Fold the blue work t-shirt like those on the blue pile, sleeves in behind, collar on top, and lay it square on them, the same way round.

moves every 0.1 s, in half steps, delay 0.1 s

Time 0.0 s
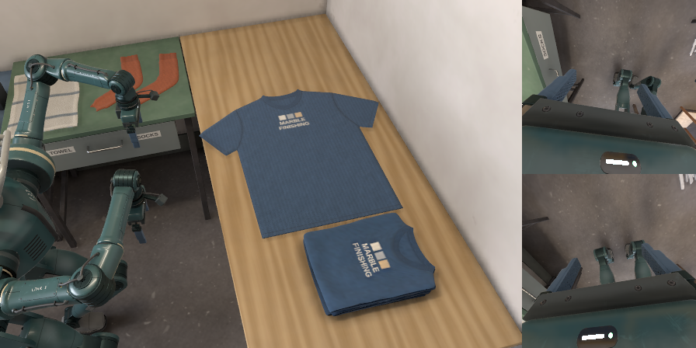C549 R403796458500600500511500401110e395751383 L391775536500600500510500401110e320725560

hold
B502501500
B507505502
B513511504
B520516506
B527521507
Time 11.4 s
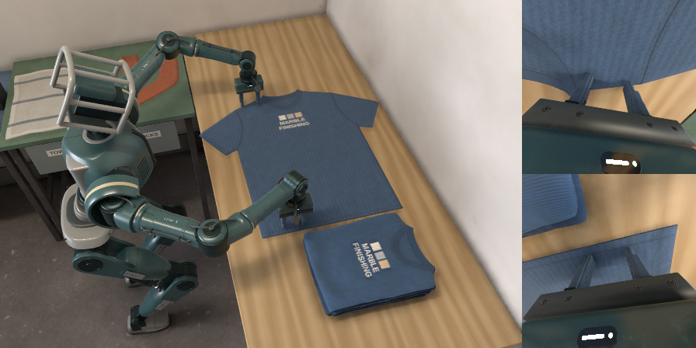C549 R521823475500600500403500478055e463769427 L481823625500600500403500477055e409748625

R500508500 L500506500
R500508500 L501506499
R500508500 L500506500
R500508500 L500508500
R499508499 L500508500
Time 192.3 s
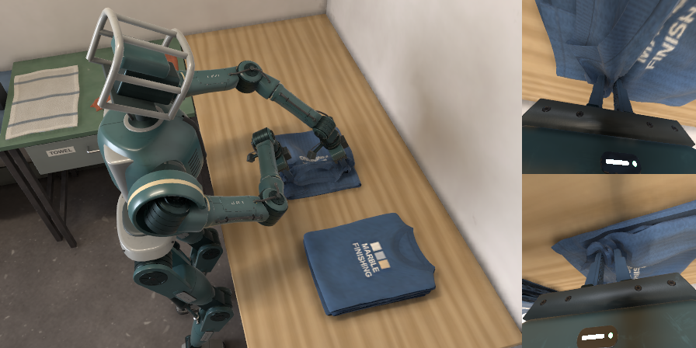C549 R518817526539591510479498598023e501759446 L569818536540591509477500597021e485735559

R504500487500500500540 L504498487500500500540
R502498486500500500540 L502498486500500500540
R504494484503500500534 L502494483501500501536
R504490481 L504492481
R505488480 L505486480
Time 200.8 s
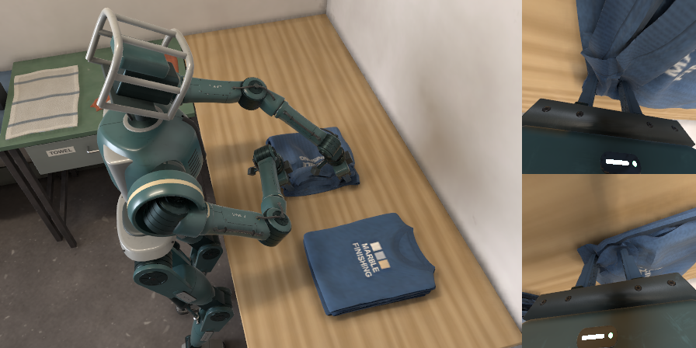C549 R519821518538590521478487597037e503764432 L571823525538591518479490597037e489740545

R503510497 L499512499501500501500
hold
R501512499500502503500 L499514499
L499514499500500503500
R503512497501500501500
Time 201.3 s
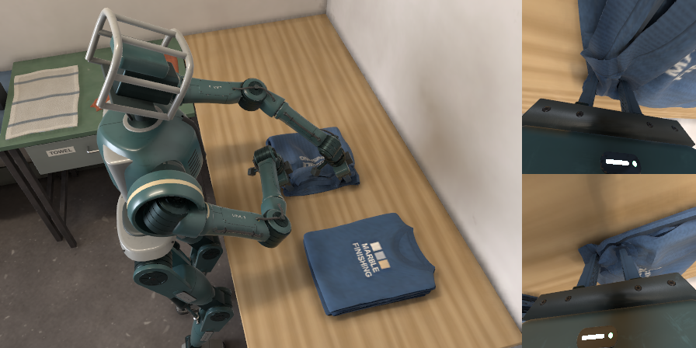C549 R519821518537590522478485596036e503764431 L571823525538590519478489597037e489741544

L499512499501500501500
R503510497
hold
R501512499500502503500 L500514500500500503500
R501512499501502501500
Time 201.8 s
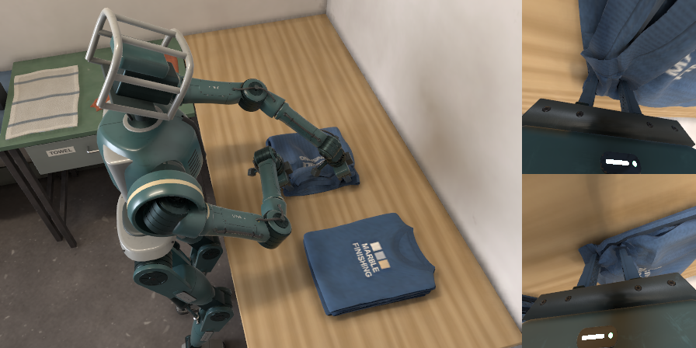C549 R519821518537590523478485596036e503764431 L571823525538590520478488597036e489741543

R503510497 L497512500501500501500
hold
R501512499500500503500
hold
L500514500503500503500
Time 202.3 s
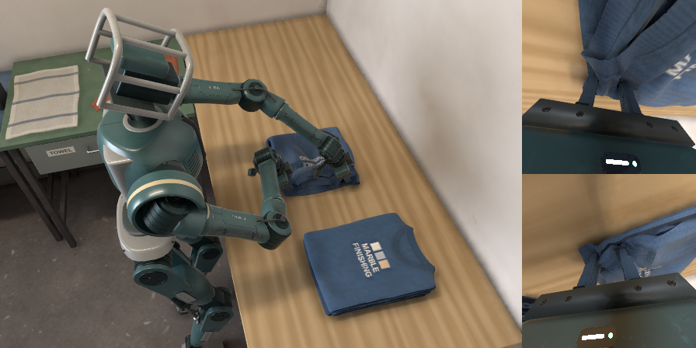C549 R519821518537590524478483596036e503764430 L571823525538590521478487597036e489741543

R501510499501500501500
hold
R501512499
R501512499500502503500 L497512500
hold
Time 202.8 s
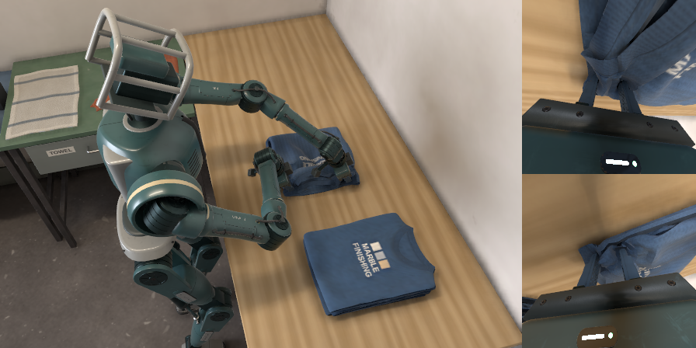C549 R519821518537589525478482596036e503765429 L571823525537590522478486596036e489741542

hold
R501512499501500501500
hold
hold
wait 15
R501512499500500503490 L499512501500502503490
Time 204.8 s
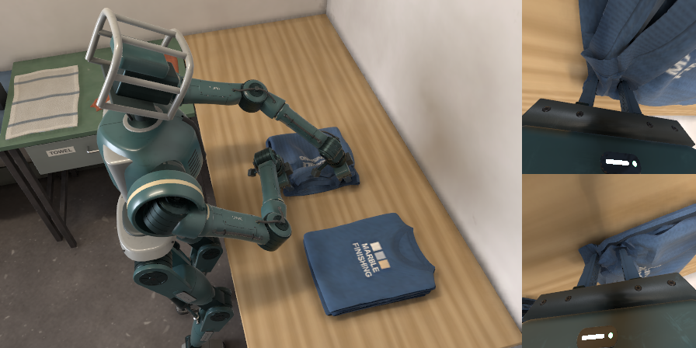C549 R519821518537589526478482596036e503765429 L571823525538590522478486596036e489741542

R501512499500500503490 L499514501501502501490
R501510499500500503490 L499512501503500503490
R501510499500500503490 L499512501503500503490
R500510500500500503490 L499512501501500501490
R500510500500500500491 L497512503501500501491
